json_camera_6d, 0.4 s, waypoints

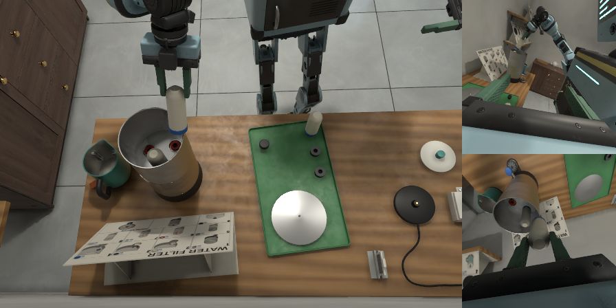R -122 -140 777, -4 71 70, 100 9 -4, 41. L 449 -348 835, -98 15 10, -12 -96 25, 110. Base. Camera 1148, -6 -36 -93
{"right": {"position": [-0.122, -0.140, 0.777], "rotation": [0.090, -0.697, 0.711, 0.995, 0.090, -0.038], "gripper": 0.041}, "left": {"position": [0.449, -0.348, 0.835], "rotation": [-0.136, -0.233, -0.963, -0.125, -0.960, 0.250], "gripper": 0.110}, "base": [0.000, 0.000, 0.000]}

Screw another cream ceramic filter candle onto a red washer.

{"right": {"position": [-0.179, -0.125, 0.803], "rotation": [-0.046, -0.842, 0.537, 0.999, -0.031, 0.037], "gripper": 0.031}, "left": {"position": [0.449, -0.347, 0.835], "rotation": [-0.136, -0.232, -0.963, -0.124, -0.961, 0.249], "gripper": 0.110}, "base": [0.000, 0.000, 0.000]}
